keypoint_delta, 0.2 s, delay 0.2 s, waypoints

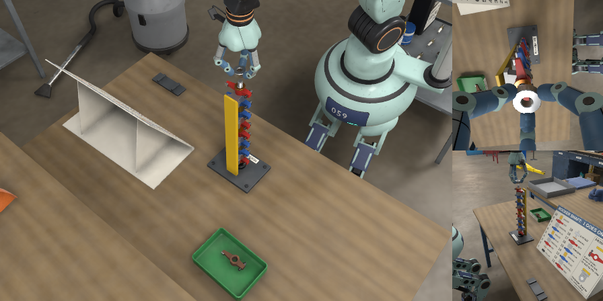R 16 771 815, 0 100 0, 97 0 23, 26, tips 0 -22 146, 18 10 146, -18 10 146. Base. Camera 1171, -2 80 60, 100 2 0

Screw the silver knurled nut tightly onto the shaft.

R500505492514501500487501495t500510496i487493494m513492494 B500500500
